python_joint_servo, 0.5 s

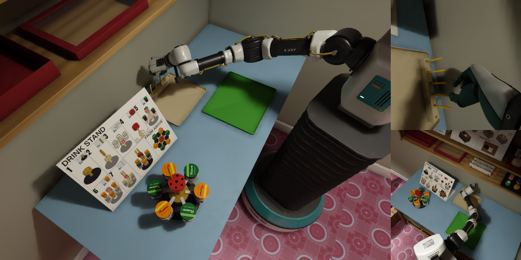R joints 9 62 63 21 -51 20, 365 -806 935, -21 -43 -88, 80 -59 9, 7, tips 15 31 124, 15 63 125, 7 44 74, -10 41 66, -21 39 60. Torso joints 368. Base. Camera 819 -67 1745, -37 -38 -84, -72 69 0
arm.servo_j([0.155, 1.091, 1.092, 0.369, -0.886, 0.355])
arm.gripper.move(0.007)
arm.move_thumb(0.015, 0.031, 0.124)
arm.move_index(0.015, 0.063, 0.125)
arm.move_middle(0.007, 0.044, 0.074)
arm.move_ring(-0.010, 0.041, 0.066)
arm.move_little(-0.021, 0.039, 0.060)
torso.move(0.368)
base.move(0.000, 0.000, 0.000)

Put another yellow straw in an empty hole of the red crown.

arm.servo_j([0.224, 1.057, 0.987, 0.343, -0.833, 0.292])
arm.move_index(0.015, 0.063, 0.126)
arm.move_little(-0.021, 0.039, 0.059)
